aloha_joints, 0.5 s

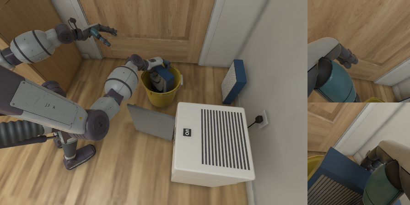R joints 51 12 -43 76 -33 -50 64, 765 -60 320, 27 -15 -95, 96 -7 29, 82, tips 21 7 153, 29 108 154, 6 110 155. L joints 11 13 0 119 12 -30 81, 594 205 524, 60 -67 -44, -68 -72 17, 119, tips 21 14 152, 30 -130 154, 6 -130 154. Torso joints 263. Camera 316 -631 1172, 27 42 -87, 79 -61 -4
[0.198, 0.223, -0.005, 2.083, 0.206, -0.521, 1.418, 1.00, 0.021, 0.014, 0.152, 0.030, -0.130, 0.154, 0.006, -0.130, 0.154, 0.892, 0.211, -0.746, 1.324, -0.583, -0.880, 1.124, 0.69, 0.021, 0.007, 0.153, 0.029, 0.108, 0.154, 0.006, 0.110, 0.155, 0.263]

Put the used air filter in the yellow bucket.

[0.198, 0.223, -0.005, 2.083, 0.206, -0.521, 1.418, 1.00, 0.021, 0.013, 0.152, 0.030, -0.130, 0.154, 0.006, -0.130, 0.154, 0.831, 0.258, -0.739, 1.483, -0.625, -0.880, 1.125, 0.92, 0.021, -0.008, 0.154, 0.030, 0.124, 0.154, 0.006, 0.124, 0.155, 0.263]
